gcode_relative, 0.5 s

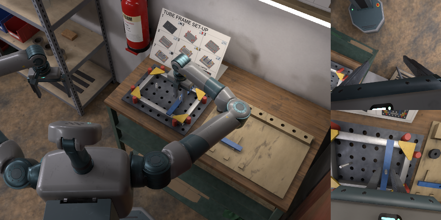R 600 -351 84, 0 0 -100, -58 -81 0, 36. L 525 236 237, 0 0 -100, 0 100 0, 128. Base. Camera -451 -288 1510, 57 1 -82, -2 -100 -2

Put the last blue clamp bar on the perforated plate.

T1 G91 G1 X-48.5 Y-44.2 Z30.8 A0.1 B-0.1 C17.2 S41.0
T2 G91 G1 X0.3 Y0.5 Z-0.2
